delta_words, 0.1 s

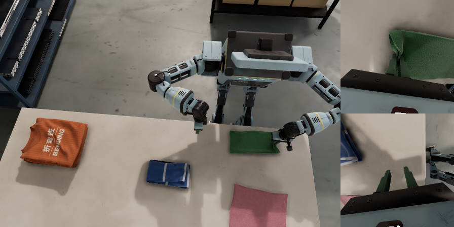R 122 1458 644, -1 100 -9, 10 9 99, 36. L 599 1580 598, -14 99 1, -98 -15 10, 7. Base. Camera 2418, -2 89 46, 100 3 0

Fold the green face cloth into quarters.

R right 0 L left 10 up 12 away 1 tipright 1 close 1 B500500500
